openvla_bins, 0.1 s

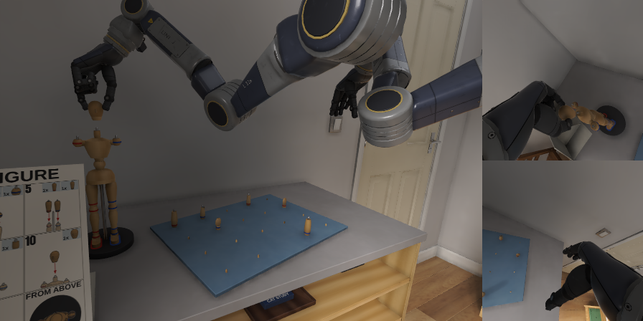R 321 -149 822, -4 97 22, -19 -22 96, 96, tips 15 -12 123, 21 106 124, 4 106 125, -13 107 122, -28 104 102. L -348 -134 625, -1 100 9, 99 0 12, 17, tips 15 -24 124, 15 -69 125, 6 -44 69, -10 -41 62, -21 -39 56. Base. Camera 394, 4 -97 -22

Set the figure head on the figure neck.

128 128 128 128 128 128 255 128 128 128 128 128 128 128 128 128 128 128 128 128 128 128 128 128 128 128 128 128 5 128 128 128 128 128 128 128 128 128 128 128 128 128 128 128 128 128 128
